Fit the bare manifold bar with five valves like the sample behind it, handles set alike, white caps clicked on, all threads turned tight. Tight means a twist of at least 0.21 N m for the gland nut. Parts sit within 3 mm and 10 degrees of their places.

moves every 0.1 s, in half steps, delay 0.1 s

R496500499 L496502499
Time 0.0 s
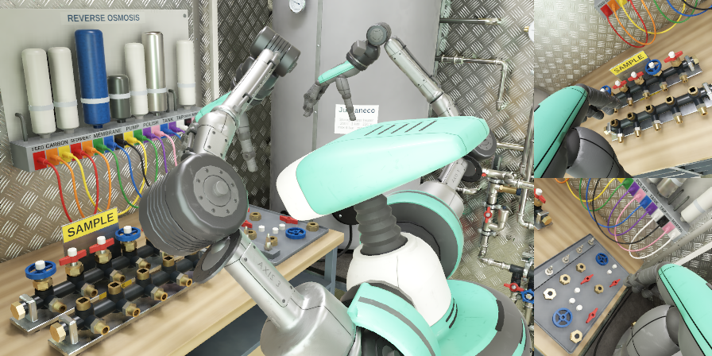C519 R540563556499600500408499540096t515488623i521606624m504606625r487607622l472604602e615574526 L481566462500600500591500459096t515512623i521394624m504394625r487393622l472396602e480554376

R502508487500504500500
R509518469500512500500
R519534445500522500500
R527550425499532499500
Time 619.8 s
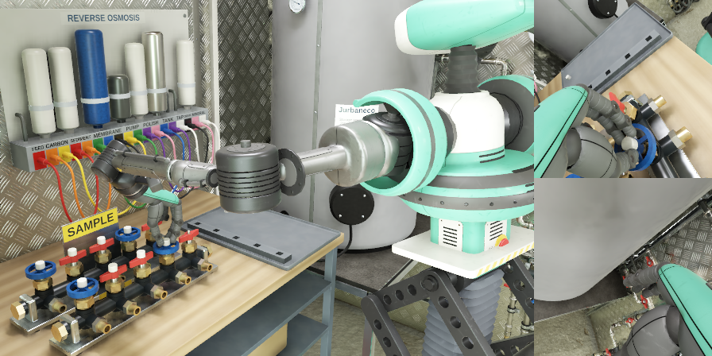C519 R638549599500600500486500599096t515488623i521606624m504606625r487607622l472604602e713539546 L447619492500600500437500422011t515468624i524442625m506442626r490459563l479461557e494561426

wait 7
L500498500
L500496500
L500494500
L500494500
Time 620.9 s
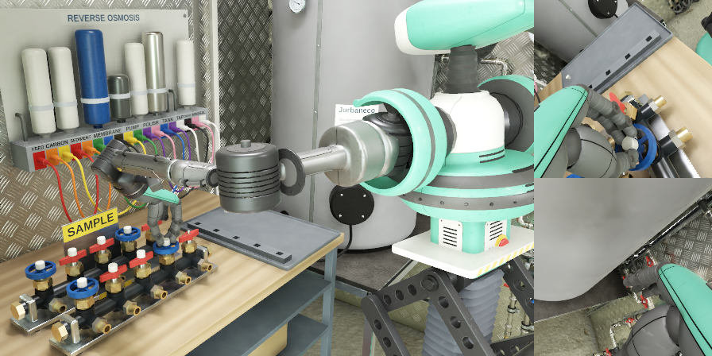C519 R637549599500600500486500599096t515488623i521606624m504606625r487607622l472604602e713539546 L447618492500600500437500422011t515468624i524442626m506442626r490459561l478460555e494561426

L500494500
hold
hold
Lt501496499i499504499m500503499r500499499
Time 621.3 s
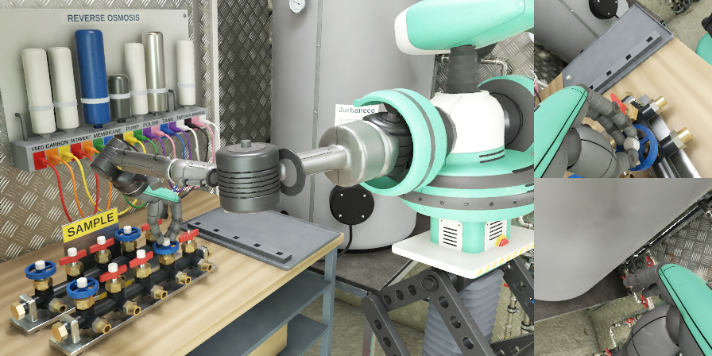C519 R638549599500600500486500599096t515488623i521606624m504606625r487607622l472604602e713539546 L447618492500600500437500422010t515467624i524442626m506442626r490459561l478460555e494561426

hold
Lt500498500i500502500m500501500
L500498500t499500500i500499500m500499500r500501501
Lt500501500i500498500
Lt500502500i500498500m500498500
Lt500503500i500497500m500497500
Lt500504500i500495500m500495500
Lt500508500i500490500m500490500r500500502l500500502
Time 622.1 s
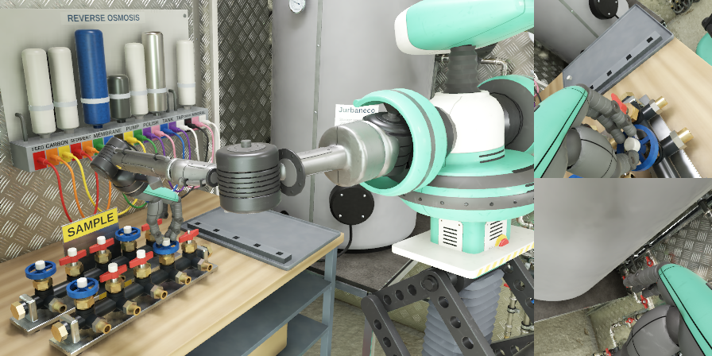C519 R637549599500600500486500599096t515488623i521606624m504606625r487607622l472604602e713539546 L447617492500600500438500422015t515470625i524440626m506440626r490459562l478460555e494561426

Lt500506500
Lt500503500r500500502
Lr500500502l500500502
hold
Lr500500502
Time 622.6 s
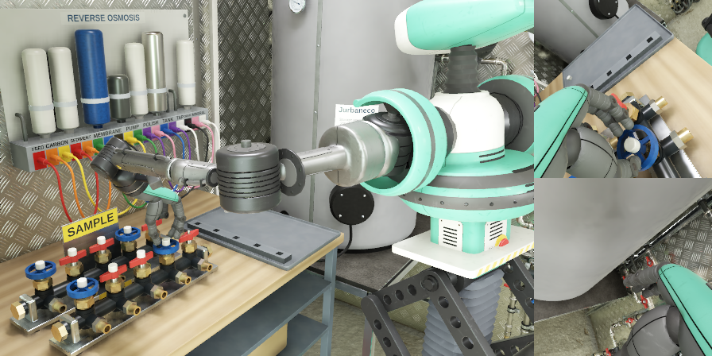C519 R638549599500600500486500599096t515488623i521606624m504606625r487607622l472604602e713539546 L447617492500600500437500422031t515476625i524431626m506430626r490460565l478460558e494561426

Ll501501501
hold
L503490506500498500500
L504474516500494500500
L510464544500482500500
L518466581500466500500
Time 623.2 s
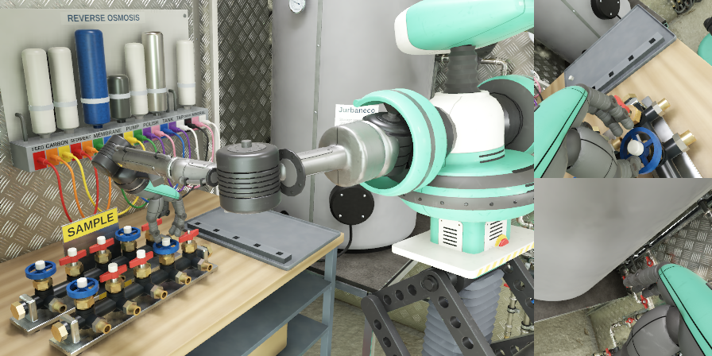C519 R637549599500600500486500599096t515488623i521606624m504606625r487607622l472604602e713539546 L447615494500600500439500421031t515476625i524431626m506430626r490460566l479461559e494561426

L526482612500454500500
L529500629500446500500
L530514636500444500500
L531520637500442500500
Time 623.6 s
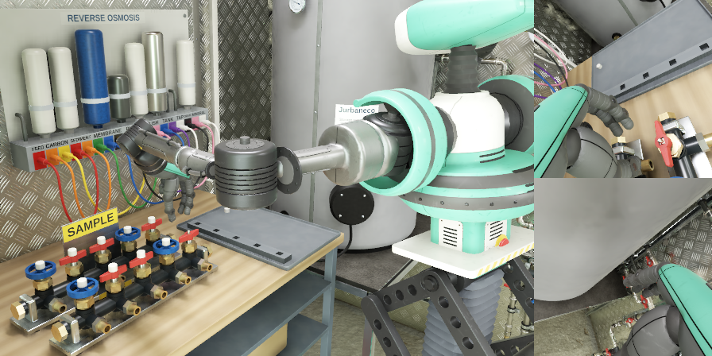C519 R638549599500600500486500599096t515488623i521606624m504606625r487607622l472604602e713539546 L451611514500600499464499407031t515476625i524431626m506430626r491460566l479461559e493560429

L531522637501442501500
L531524637501442501500
L531526637501442501500e465482587
L531526637501442501500e468478604
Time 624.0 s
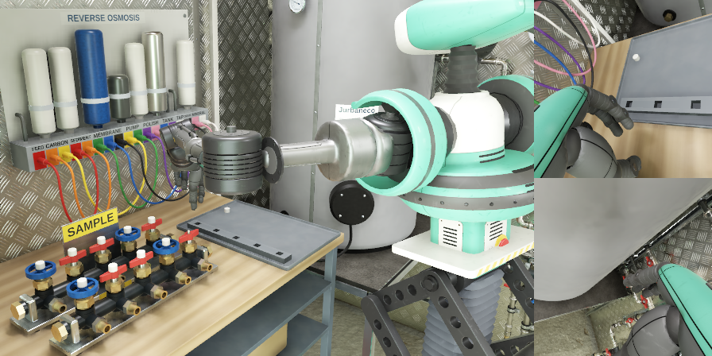C519 R637549599500600500486500599096t515488623i521606624m504606625r487607622l472604602e713539546 L458616541500600499503499400031t515476625i524431626m506430626r491460566l479461559e487558440

L529526637503442503500e474478621
L530534636501442501500
L529536635500444503500
L529540635500444503500
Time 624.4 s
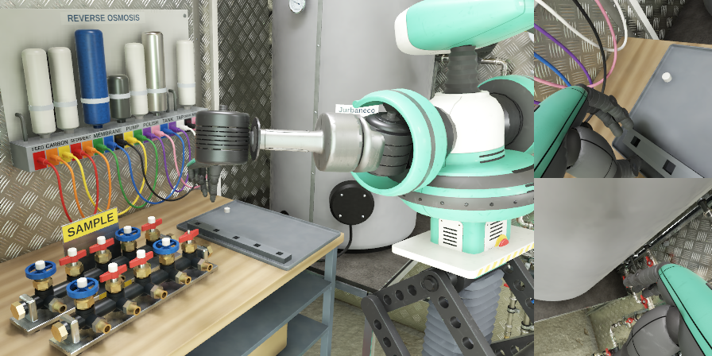C519 R638549599500600500486500599096t515488623i521606624m504606625r487607622l472604602e712539546 L464622569501600500542499409031t515476625i524431626m506430626r491460566l479461559e481555464

L526540629501446504500
L526540618501450504500
L519538591501460504500
L512540552501476501500e533522574
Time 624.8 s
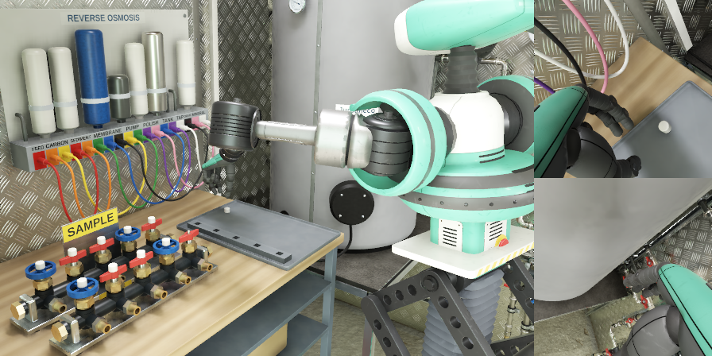C519 R637549599500600500486500599096t515488623i521606624m504606625r487607622l472604602e712539547 L469630595501600500572499430031t515476625i524431626m506430626r491460566l479461559e485558494

L504534521501490501500e518516535
L500518506e507508513
Le503502506
hold
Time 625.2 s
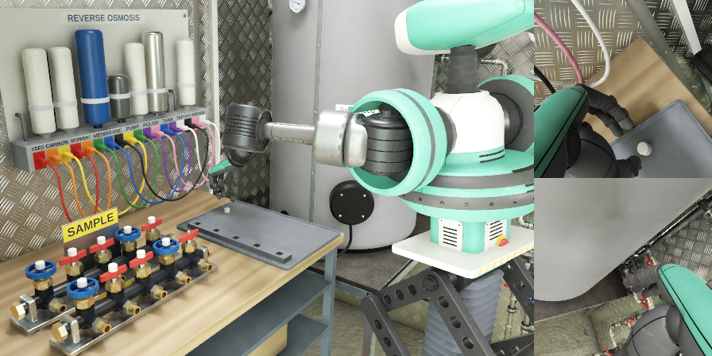C519 R637549599500600500486500599096t515488623i521606624m504606625r487607622l472604602e712539547 L471636602500600500579500439031t515476625i524431626m506430626r491460566l479461559e490561504

hold
L501516501
L503530503
L504536501
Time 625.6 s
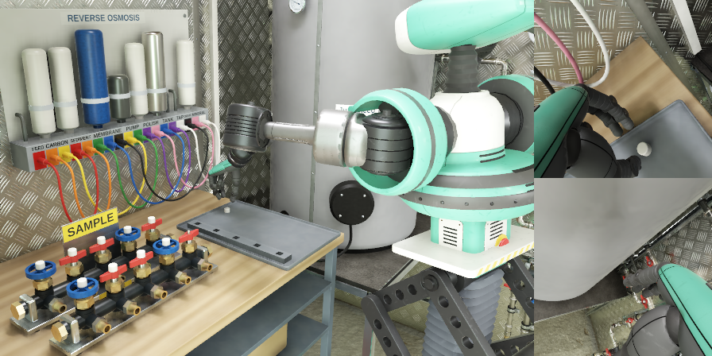C519 R638549599500600500486500599096t515488623i521606624m504606625r487607622l472604602e713539546 L471637602500600500579500439031t515476625i524431626m506430626r491460566l479461559e490561505

L503532503
L501530501
L500524500
hold
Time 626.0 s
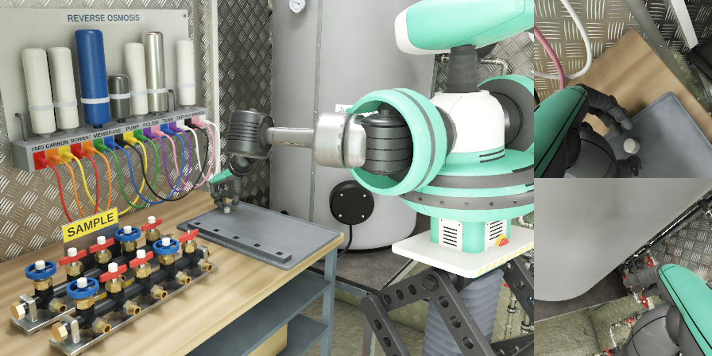C519 R638549599500600500486500599096t515488623i521606624m504606625r487607622l472604602e713539546 L472644603500600500579500439031t515476625i524431626m506430626r490460566l479461559e492565506

L499504499
Lm500499500
Li499500499
Lt500496500i499505499m500503500
L500500500t500494500i500506500m500505500
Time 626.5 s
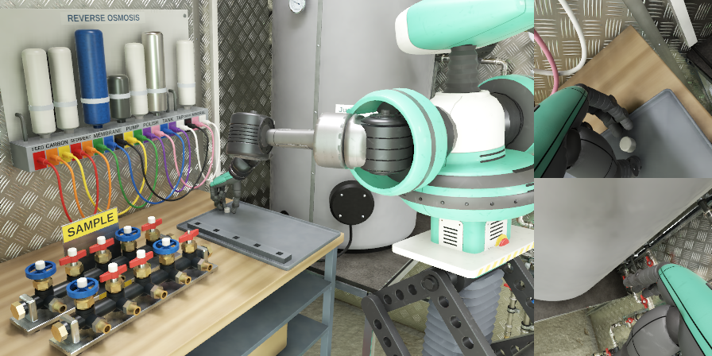C519 R638549599500600500486500599096t515488623i521606624m504606625r487607622l472604602e713539546 L472646602500600500579500438030t515476625i524431625m506431625r491460566l479461559e492566507

L500498500i500504500
Lt500494500i500505500m500505500
Lt500495500i500505500m500505500
Lt500495500i500505500m500505500
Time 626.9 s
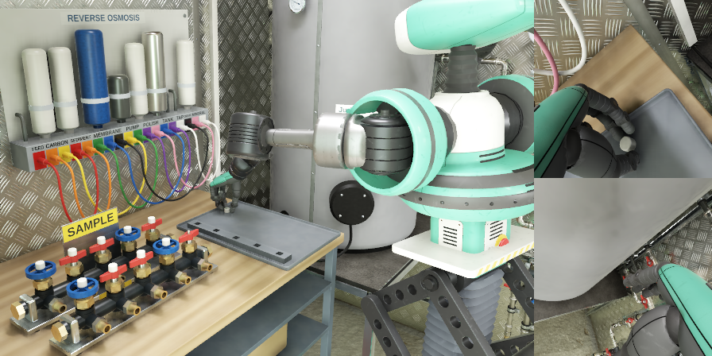C519 R637549599500600500486500599096t515488623i521606624m504606625r487607622l472604602e713539546 L472646602500600500579500439017t515470625i524438625m506438625r491460566l479461559e492566507

Lt500495500i500505500m500505500
Lt500499500i500505500m500500499
Li500505500m500500499
Lt500495498i500501499m500503499
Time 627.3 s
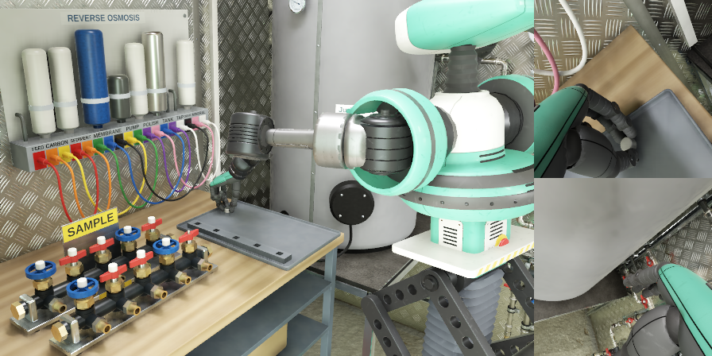C519 R638549599500600500486500599096t515488623i521606624m504606625r487607622l472604602e713539546 L472645602500600500579500439011t515468625i524443626m506440625r490460566l479461559e492566507

L499496499t501490497i499502499m500505499r500500499l500500499
L499480496t501488497i499502499m500506499r500500497l500500497
L499460490500504500500i499504499m500506498
L495448460500518500500i499505498r500500497l501500497e468462445
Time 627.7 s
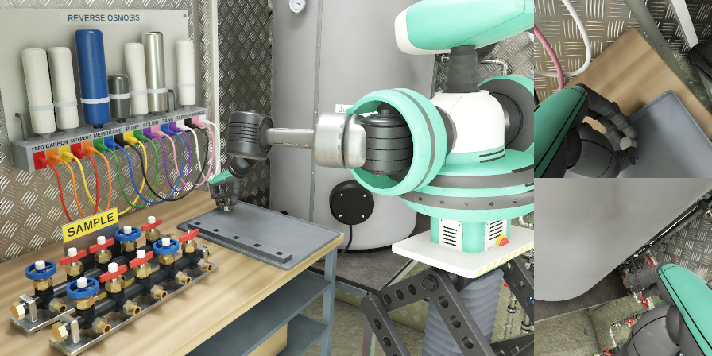C519 R637549599500600500486500599096t515488623i521606624m504606625r487607622l472604602e713539546 L472643602500600500579500438009t515465624i524443626m506440626r491460564l479461557e491565506

L491448428500534500500m500507497r499500497e454460405
L485448399499546499500l501499498e453460375
L482446388499554499500t501488496m499508496r500500497l500500498
L481446381499556499500t501487496i499505498l500500498
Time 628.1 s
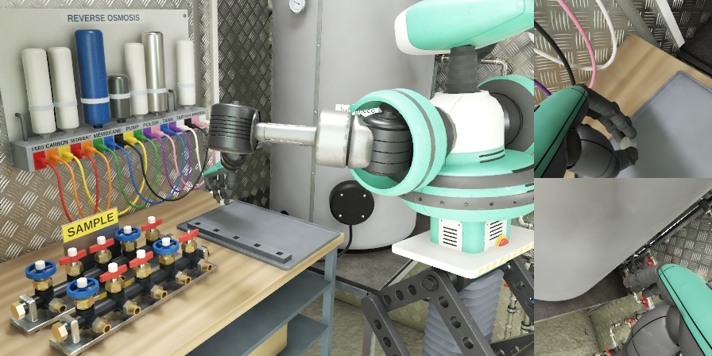C519 R637549599500600500486500599096t515488623i521606624m504606625r487607622l472604602e713539547 L469632587500600500561500421009t515466625i524444625m507440626r490460561l479460555e484558489

L483450380499558499500r500499497l500500498
L484452378500558497500l500499498
L481454378500560497500r500499498
L481460375500560497500
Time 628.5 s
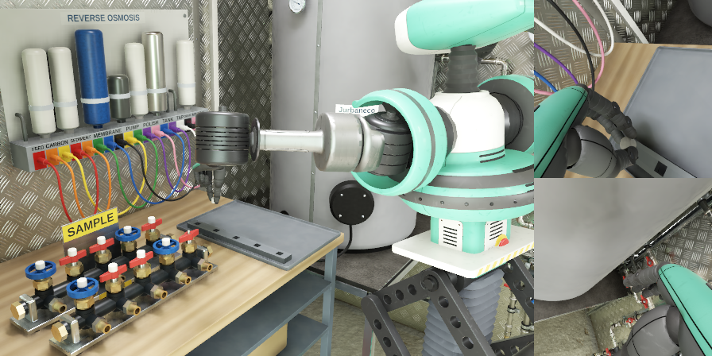C519 R638549599500600500486500599096t515488623i521606624m504606625r487607622l472604602e713539546 L466622563500600500526500403008t515465625i524444625m506441626r490459558l479460552e481555460

L481462375500562500500r500499499l500499499
L481468375500562500500
L481470375499562499500
L481476373500562497500r499499499l500499500
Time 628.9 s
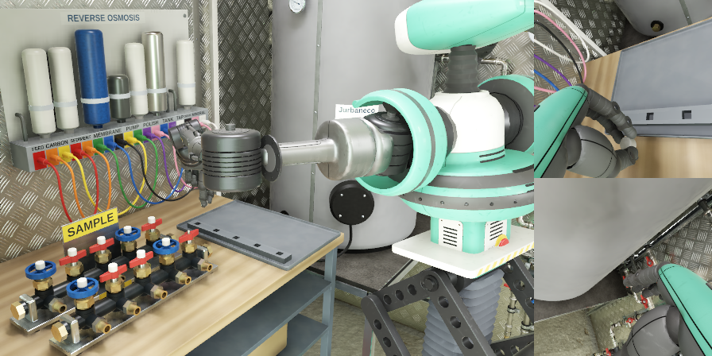C519 R638549599500600500486500599096t515488623i521606624m504606625r487607622l472604602e713539546 L462615538499600501484500401008t515465625i524444625m506441626r490458557l478459551e487558439

L480480374500562497500
L481486384499558499500
L484490401499550499500
L491508433499532499500
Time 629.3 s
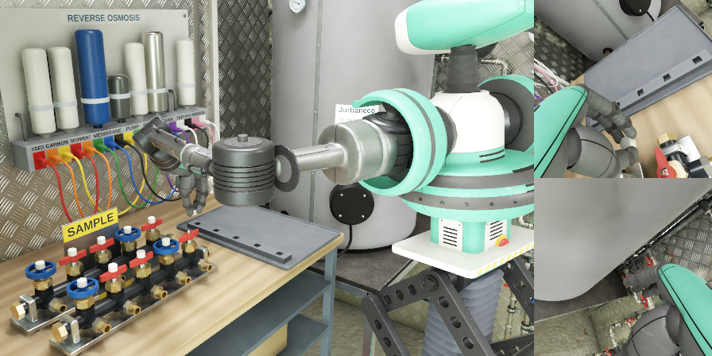C519 R638549599500600500486500599096t515488623i521606624m504606625r487607622l472604602e713539546 L458611514499600501447500416008t515465625i524444625m506441626r490457556l478458551e492560429

L495524466499516499500
L497522489
hold
hold
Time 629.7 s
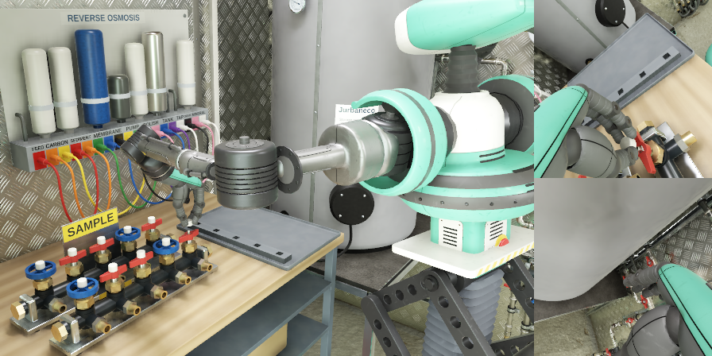C519 R637549599500600500486500599096t515488623i521606624m504606625r487607622l472604602e713539546 L457614507500600501438500422008t515465625i524444625m506441626r490457556l478458551e493560427

L501500499
hold
L500506497497500500500t499488496
L499512496
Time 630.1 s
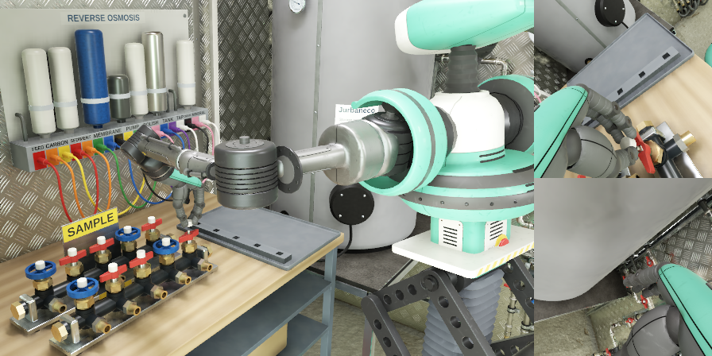C519 R638549599500600500486500599096t515488623i521606624m504606625r487607622l472604602e713539546 L457614507500600500438500422008t515465625i524444625m506441626r490457556l478458551e493560428

L500514497
L500512497
L501510499
L500510500
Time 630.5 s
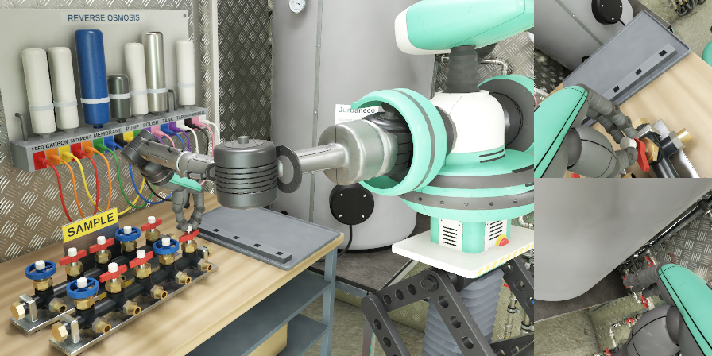C519 R637549599500600500486500599096t515488623i521606624m504606625r487607622l472604602e713539546 L457617506500600499438499422008t515466625i524444625m506441626r490457556l478458551e493560428

L500510500
L500508500
L500506500
hold
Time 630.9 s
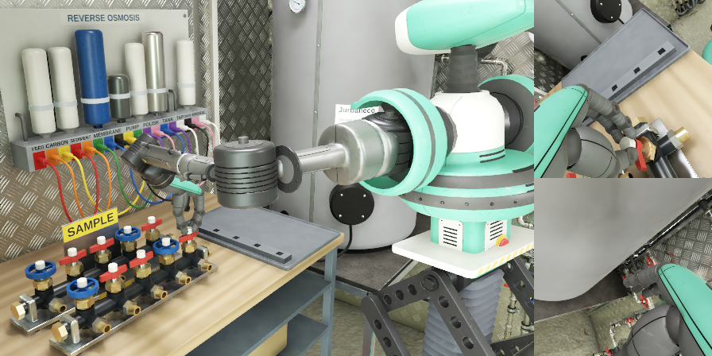C519 R638549599500600500486500599096t515488623i521606624m504606625r487607622l472604602e713539546 L457619506500600499438499422008t515466625i524444625m506441625r490457556l478458551e493560428

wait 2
Lt500493498i500502499m500503499
L499502501t499500500i500501500m500501500
Lt500501500i500499500m500499500
Lt500501500i500498500m500498500
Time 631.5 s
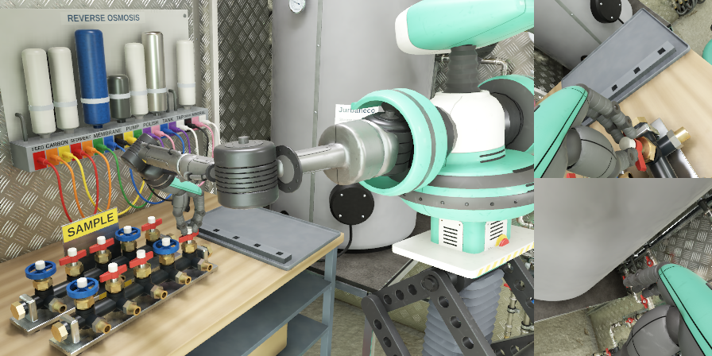C519 R638549599500600500486500599096t515488623i521606624m504606625r487607622l472604602e713539546 L457619506500600499438499422009t515467625i524444625m506441625r490457556l478458551e493560428

Lt500501500i500497500m500497500
L500500500t500502500i500497500m500497500
Lt500508499i500490500m500490500r500500503l501502502
Lt500510499i500490500m500488500r500501504l500501503
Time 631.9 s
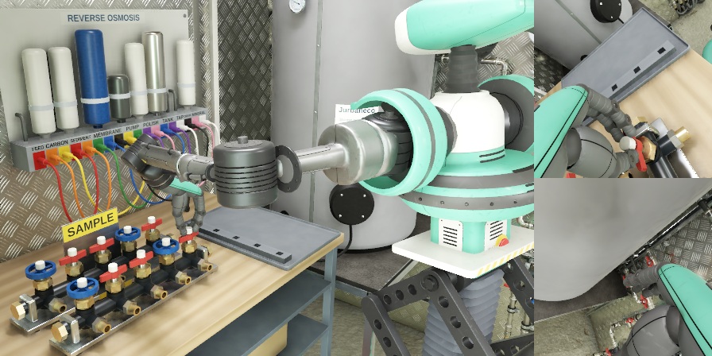C519 R638549599500600500486500599096t515488623i521606624m504606625r487607622l472604602e713539546 L457619506500600499438499422014t515469625i524441625m506438625r490457556l478458551e493560428

Lm500492500r501503504l501502505
Lt500502500m501500500r500502505l500501504
L500492500r500501505
L500478500t500498500r500499503l500500502
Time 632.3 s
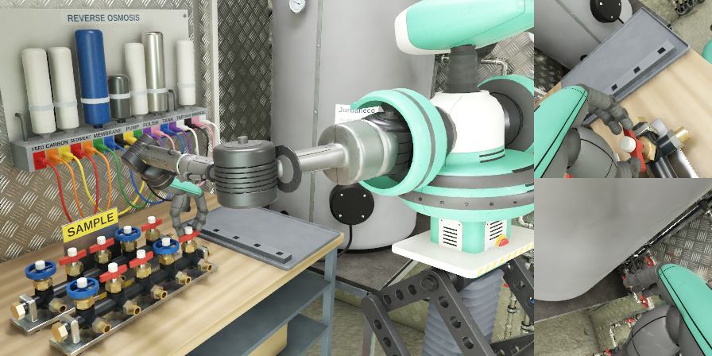C519 R638549599500600500486500599096t515488623i521606624m504606625r487607622l472604602e713539546 L457619506500600499438499422033t515478624i524432625m506428625r490460561l478460556e493560428

L504472504m500501500r500500502
L510474516r500500502l501500502
L515484524
L515492527
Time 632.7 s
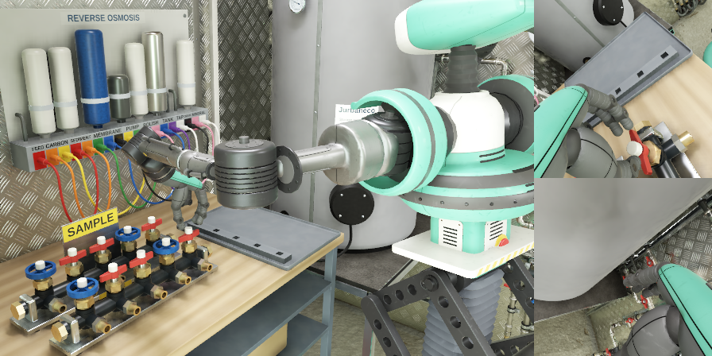C519 R638549599500600500486500599096t515488623i521606624m504606625r487607622l472604602e713539546 L458615508500600499438499422030t515476624i524431625m507431625r490460565l478460558e493560428

L513502521501500499500l500501501
L507510510
L501514501
L500514500
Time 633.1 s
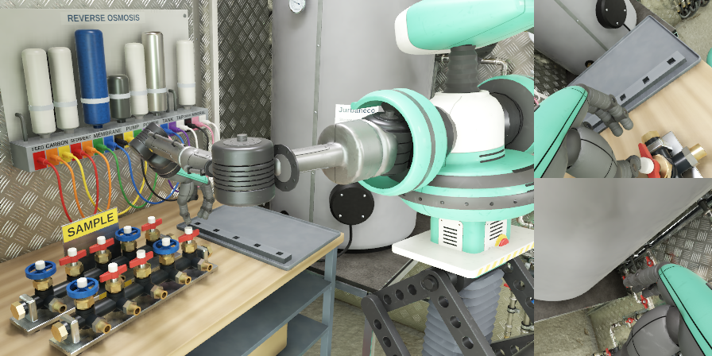C519 R638549599500600500486500599096t515488623i521606624m504606625r487607622l472604602e713539546 L460615512500600500438500422030t515476624i524431625m507431625r490460566l478461560e492560429

L500512500
hold
hold
Lt501499501
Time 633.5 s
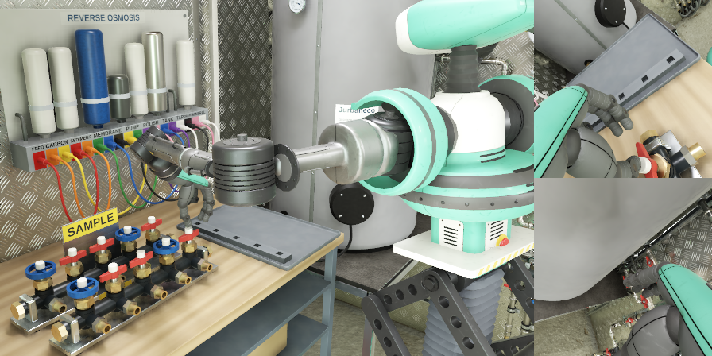C519 R638549599500600500486500599096t515488623i521606624m504606625r487607622l472604602e713539546 L461616512500600500438500422030t515476624i524431625m507431625r490460566l478461560e492560429

hold
L500510500
L500514500
L500520500
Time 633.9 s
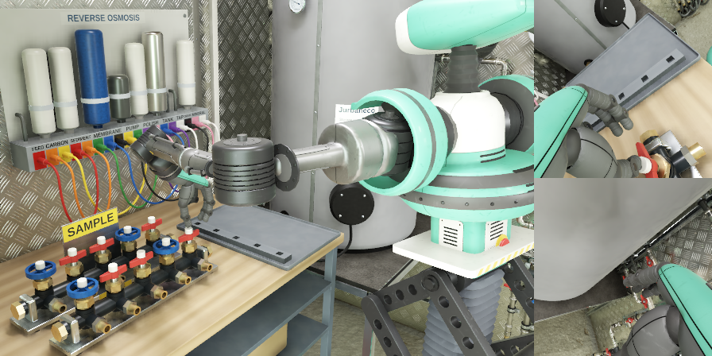C519 R638549599500600500486500599096t515488623i521606624m504606625r487607622l472604602e713539546 L460616512500600500438500422030t515476625i524431625m507431625r490460566l478461560e492560429

L500526500
L501528499
L500532497t499497500
L499534499
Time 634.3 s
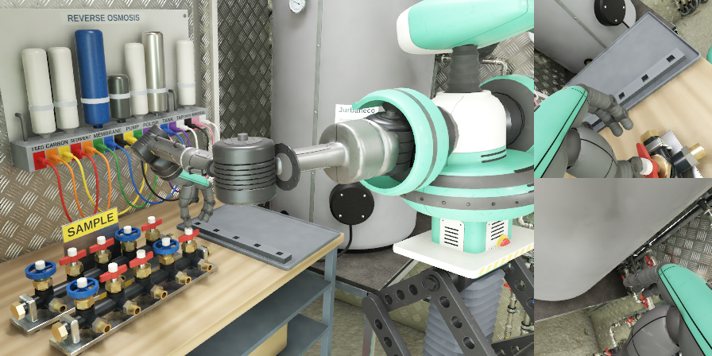C519 R638549598500600500486500599096t515488623i521606624m504606625r487607622l472604602e713539546 L461616512499600500438499422032t515478625i524431625m507431625r490460566l478461560e492560430

L497534497t500495500
L497530497
L499522496
L499516496t499495500
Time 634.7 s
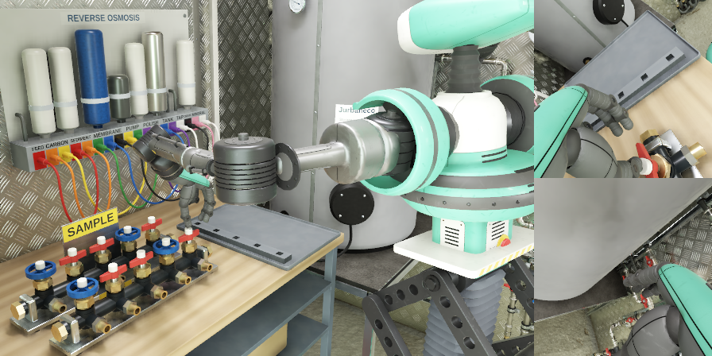C519 R638549598500600500486500599096t515488623i521606624m504606625r487607622l472604602e713539546 L461616512498600499438498422032t515478625i524431625m507431625r490460566l478461560e492560430

L499510499
L499508499t499495499
hold
hold
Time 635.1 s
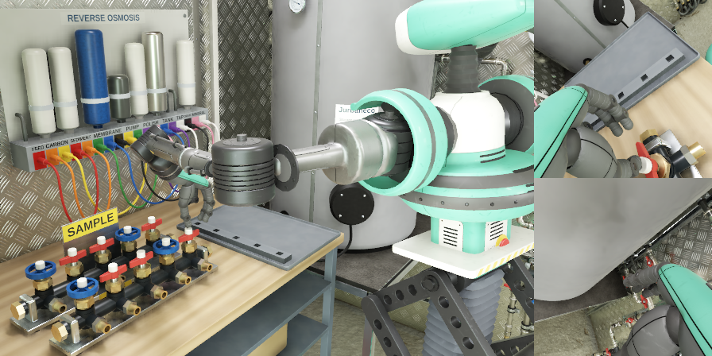C519 R638549598500600500486500599096t515488623i521606624m504606625r487607622l472604602e713539546 L460616512499600499438499422030t515476625i524431625m507431625r490460566l478461560e492560429

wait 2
L500506500
L500496497
L497488494
L490486487t500499500
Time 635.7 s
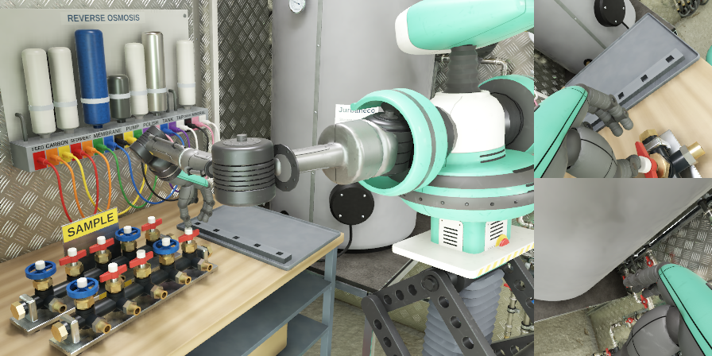C519 R638549599500600500486500599096t515488623i521606624m504606625r487607622l472604602e713539546 L460616511500600500438500422028t514474624i524431625m507431625r490460566l478461560e492560429

L485494479t501503500
L486506477
L489516483
L493522490
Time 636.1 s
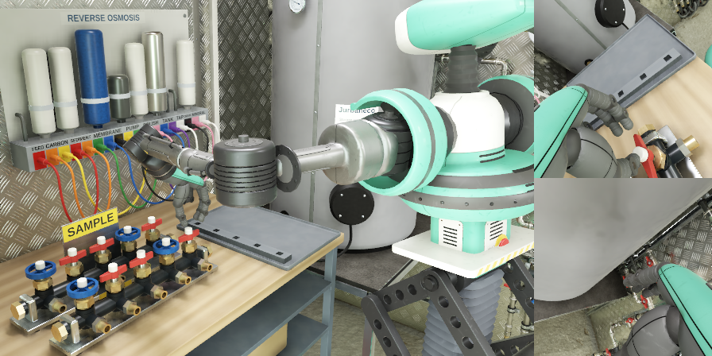C519 R638549599500600500486500599096t515488623i521606624m504606625r487607622l472604602e713539546 L458615508500600500438500422029t515474624i524431625m507431625r490460566l478461560e493560428

L497524497
L500516500
hold
hold
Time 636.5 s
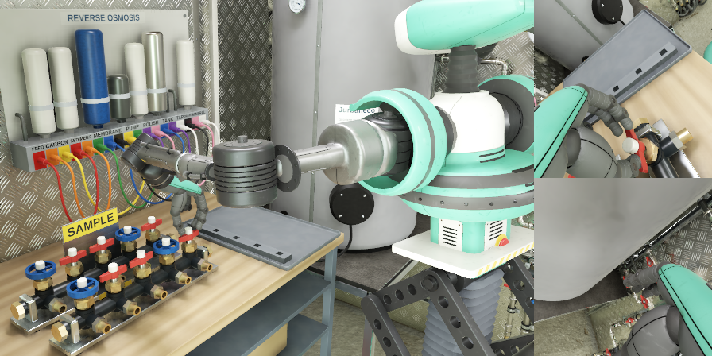C519 R637549599500600500486500599096t515488623i521606624m504606625r487607622l472604602e713539546 L457619507501600500438500422029t515475624i524431625m507431625r490460566l478461560e493560428

Lt500499500i500501500m500502500
Lt500496500i500503500m500504500
Lm500504500
Li500503500m500504500
L500500500t500497500i500503500m500504500
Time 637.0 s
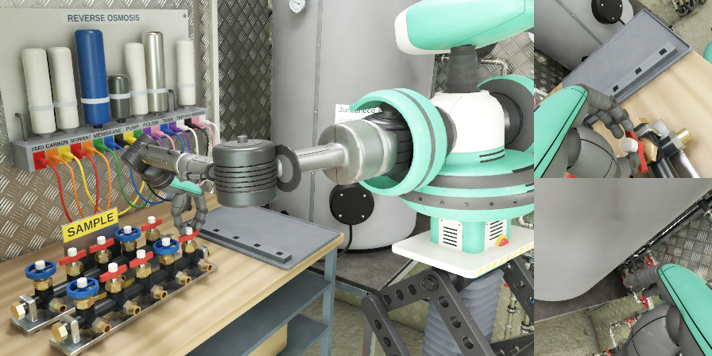C519 R638549599500600500486500599096t515488623i521606624m504606625r487607622l472604602e713539546 L457619507500600500438500422023t515472624i524434625m507435625r490460566l478461560e493560428

Li500503500m500505500
Lt500497500i500504500m500505500
Lt500497500i500504500m500505500
Lt500502500i500504500m500505500
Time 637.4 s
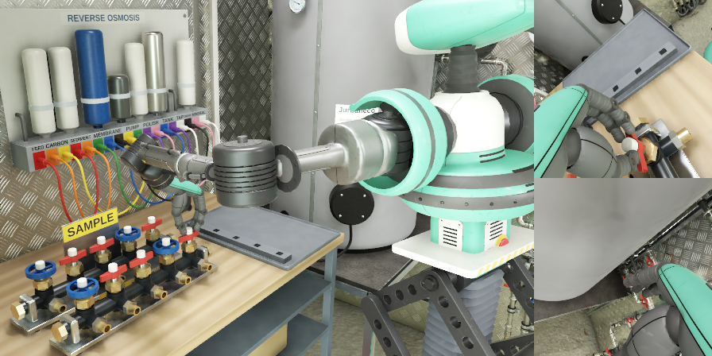C519 R637549599500600500486500599096t515488623i521606624m504606625r487607622l472604602e713539546 L457619507500600500438500422015t515470624i524438625m507441625r490460566l478461560e493560428

Li500504500m500505500
Li500504500m499500500
Li500504500
Li500504500
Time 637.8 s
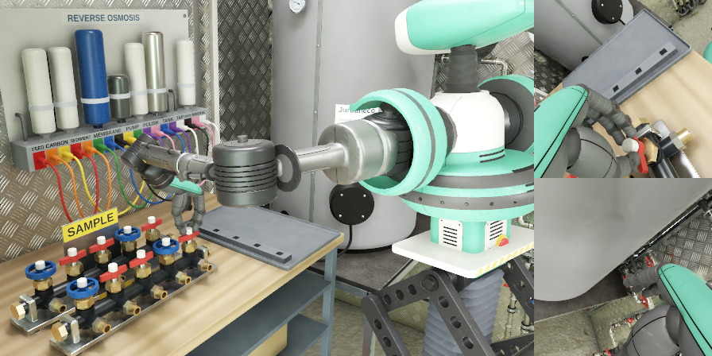C519 R638549599500600500486500599096t515488623i521606624m504606625r487607622l472604602e713539546 L457619507500600500438500422014t515472624i524443625m506443626r490460566l478461560e493560428

Li500505500m500499500
Lt500496499i499501499m500502499r500500499l501500499
Lt500495500m500503499r500500497l501499498
Li499501499m500503499l501500497
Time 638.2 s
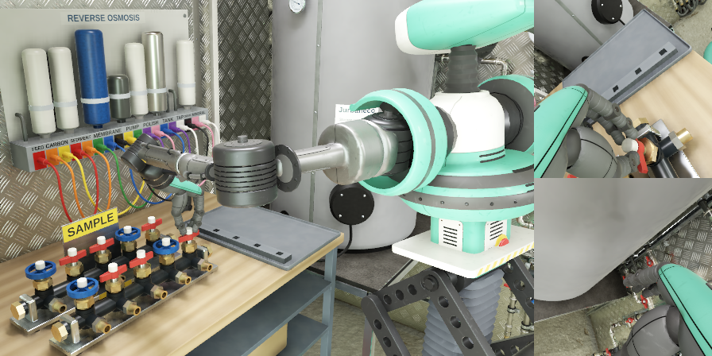C519 R638549599500600500486500599096t515488623i521606624m504606625r487607622l472604602e713539546 L457619507500600500438500422012t515471624i524445625m506443625r490460566l479461559e493560428

Lr500500497
Lt500497499i499503499l500500498
Lr500499498
Ll500499499
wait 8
L500498500
L500496500
L499494501t499497499i500502499r500500499
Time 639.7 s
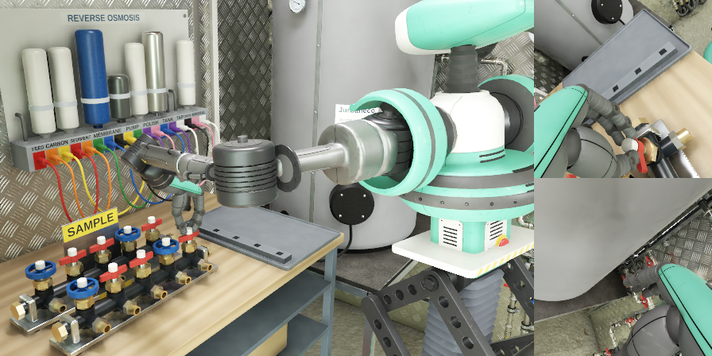C519 R638549599500600500486500599096t515488623i521606624m504606625r487607622l472604602e713539546 L457619507500600500438500422011t515470624i523444625m506444625r490459561l479460555e493560428

L499492501
hold
hold
Li499502500
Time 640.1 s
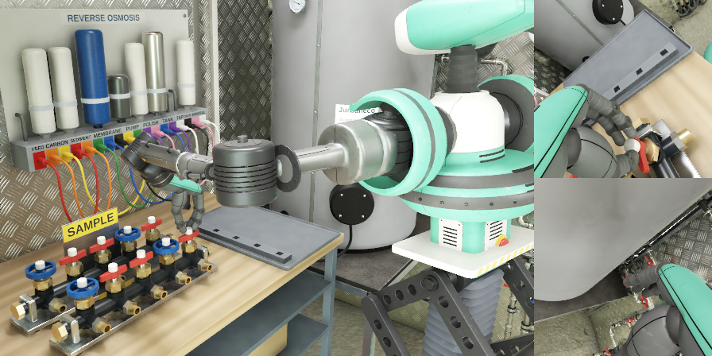C519 R637549599500600500486500599096t515488623i521606624m504606625r487607622l472604602e713539546 L457618507500600500438500422010t515469624i524444625m506444625r490459561l479460555e493560428

Lt501497500
Lt500498500i500501500
Lt500499500
Lt500501499i500500499m500499500
Li500499499m500498500
Lt500502500i500498500m500497500
Lt500503500i500497500m500497500
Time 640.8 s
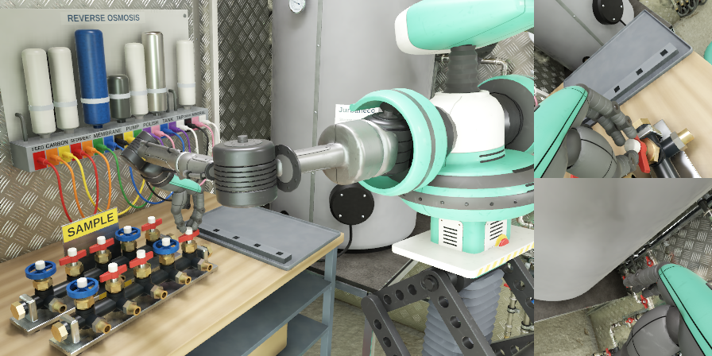C519 R638549599500600500486500599096t515488623i521606624m504606625r487607622l472604602e713539546 L457618507500600500438500422011t515470623i524444625m506444625r490459561l479460555e493560428

Lt500506500i500492500m500493500r500500501l500500501
Lt500511501i500485501m500485501r500500502l500500502
Lt500515501i500482501m500481501l500501502
Lt500518500i500481500m500481500r500500502l500501503
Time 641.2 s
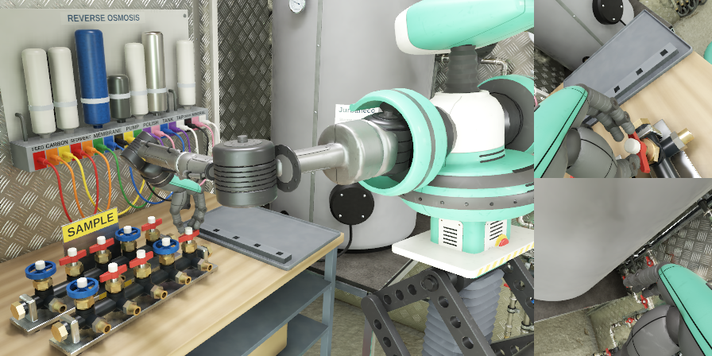C519 R638549599500600500486500599096t515488623i521606624m504606625r487607622l472604602e713539546 L457618507500600500438500422022t514475623i524438625m506438625r490459561l479460556e493560428

Lt501517500i500483500m500483500r500500502l500500502
Lt501510500r500500502
Lt500503500r500500502
Ll501500501
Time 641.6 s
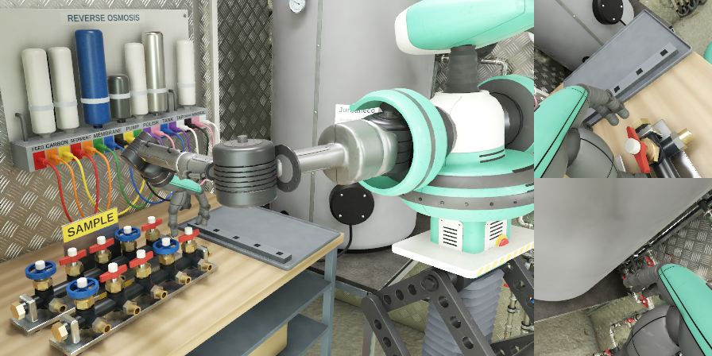C519 R638549599500600500486500599096t515488623i521606624m504606625r487607622l472604602e713539546 L457618507500600500438500422069t515496624i524412626m506412625r490459564l478461559e493560428

L501496499t500499500
L501478499
L499458496
L493444482501494501500
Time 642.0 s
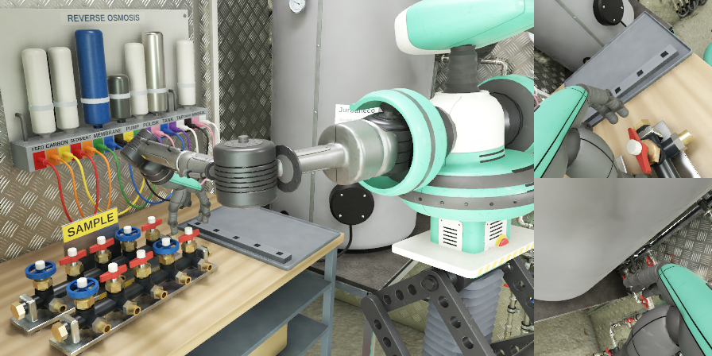C519 R637549599500600500486500599096t515488623i521606624m504606625r487607622l472604602e713539546 L457615507500600500438500422070t515496624i524411626m506411625r490459566l479461560e493560428

L489444460500486500500
L481444426500472500500
L470448398500462500500e549512441
L466452380500456500500e556518440
